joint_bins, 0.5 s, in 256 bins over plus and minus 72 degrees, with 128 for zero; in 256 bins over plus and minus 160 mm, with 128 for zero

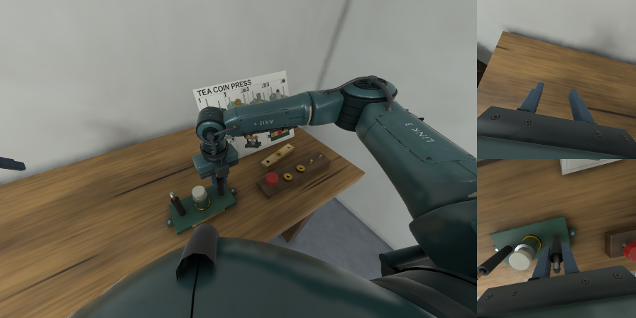R joints 91 17 -99 101 -91 81 -116, 407 -10 93, 0 0 -100, 34 -94 0, 21. L joints 123 95 -116 114 -112 70 42, 450 497 206, 55 19 -81, 34 -94 1, 50. Torso joints 370. Base. Head -11 46. Camera 108 -15 499, 68 -13 -72, -18 -98 0

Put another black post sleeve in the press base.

127 128 127 128 127 127 128 78 128 128 128 128 128 128 128 117 128 128 128 128 128 128
